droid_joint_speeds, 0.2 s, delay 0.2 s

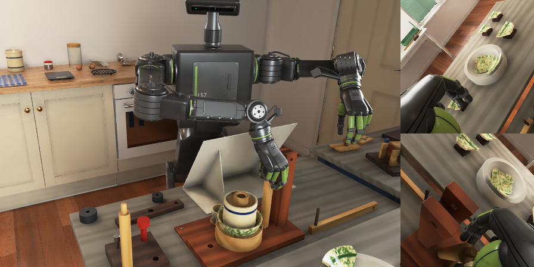R joints 86 8 -95 97 -112 68 -117, 405 111 961, -26 -5 -96, 81 54 -25, 33, tips 15 22 124, 24 71 125, 6 71 125, -10 40 66, -22 39 59. L joints 92 87 -77 127 79 -71 34, 410 336 1098, 0 0 -100, -99 14 0, 54, tips 15 -12 124, 24 -81 126, 6 -82 125, -10 -40 66, -22 -39 60. Torso joints 467. Base. Camera 1284 -286 1483, -91 18 -37, 19 98 3

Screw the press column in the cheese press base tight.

[0.00, 0.00, 0.00, 0.02, -0.01, 0.00, 0.01, 0.72, -0.001, 0.026, 0.000, 0.000, -0.021, 0.000, 0.002, -0.026, 0.001, 0.000, 0.000, 0.000, 0.000, 0.000, 0.000, 0.00, 0.00, 0.00, 0.00, 0.00, 0.00, 0.00, 0.43, 0.000, 0.000, 0.000, 0.000, 0.000, 0.000, 0.000, 0.000, 0.000, 0.000, 0.000, 0.000, 0.000, 0.000, 0.000, 0.000, 0.000, 0.000, 0.00]
